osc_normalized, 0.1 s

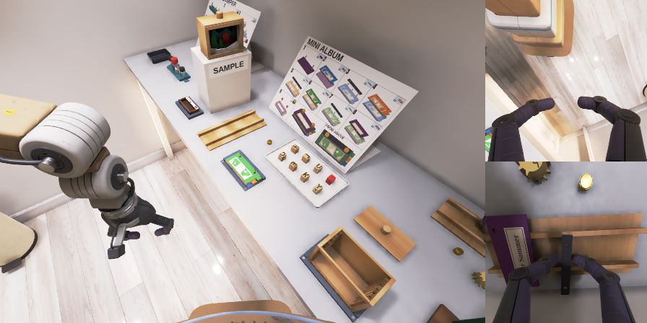R 279 -684 28, 0 0 -100, 90 45 0, 22, tips 0 -20 147, 0 19 147. L 298 200 96, 0 0 -100, -8 100 0, 32, tips 0 24 130, 0 -24 131. Base. Camera 93 -7 604, 63 -3 -77, -5 -100 0

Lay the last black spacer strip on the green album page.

[0.000, 0.000, 0.000, 0.000, 0.000, 0.000, 0.76, 0.000, 0.041, 0.000, 0.000, -0.031, 0.000, 0.000, 0.000, 0.000, 0.000, 0.000, 0.000, 0.49, 0.000, 0.000, 0.000, 0.000, 0.000, 0.000, 0.000, 0.000, 0.000]
